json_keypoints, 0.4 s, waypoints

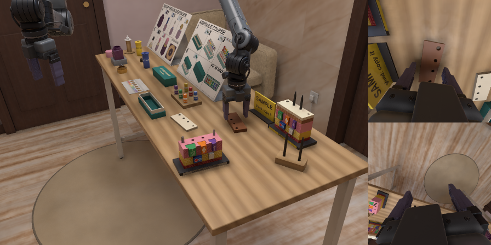R 390 43 1110, 0 0 -100, 0 -100 0, 94. L -69 472 861, 0 0 -100, 68 -74 0, 68. Base. Camera 937 906 1481, -71 -48 -51, -53 84 -5
{"right": {"points": [389.7, 42.6, 1229.7, 389.7, 99.6, 1109.7, 389.7, -14.4, 1109.7]}, "left": {"points": [-68.5, 471.8, 980.6, -38.9, 439.7, 860.5, -98.3, 504.5, 860.7]}, "base": [0.0, 0.0, 0.000]}

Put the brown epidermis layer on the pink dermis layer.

{"right": {"points": [389.5, 42.3, 1229.6, 389.6, 99.3, 1109.6, 389.6, -14.7, 1109.6]}, "left": {"points": [-68.1, 472.0, 958.0, -38.6, 439.8, 837.9, -98.0, 504.7, 838.2]}, "base": [0.2, -0.1, 0.000]}
